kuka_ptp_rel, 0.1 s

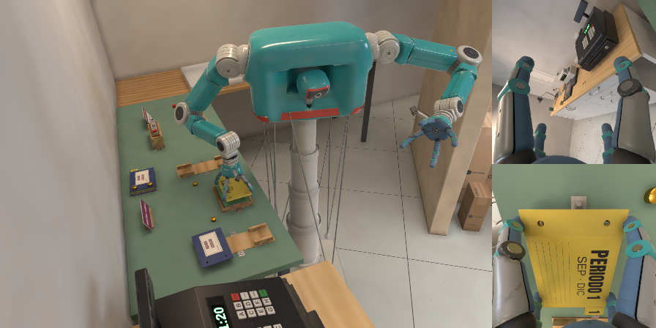R joints -19 42 -25 132 27 -93 156, 182 -315 60, 0 0 -100, -47 -88 0, 126, tips 0 -79 119, 80 0 119, 0 80 118, -79 0 118. L joints -5 77 -17 127 39 3 95, 429 290 354, 76 -64 -11, -63 -68 -36, 126, tips 0 73 123, 73 0 123, 0 -73 123, -73 0 123. Torso joints 649. Base. Camera 1312 -234 964, -82 -2 -57, 4 100 -8

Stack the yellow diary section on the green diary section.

R: PTP_REL {A1 -1.43, A2 0.40, A3 0.13, A4 -0.49, A5 -0.41, A6 1.76, A7 -0.57}
L: PTP_REL {A1 0.17, A2 0.02, A3 -0.03, A4 0.03, A5 0.05, A6 -0.15, A7 0.05}
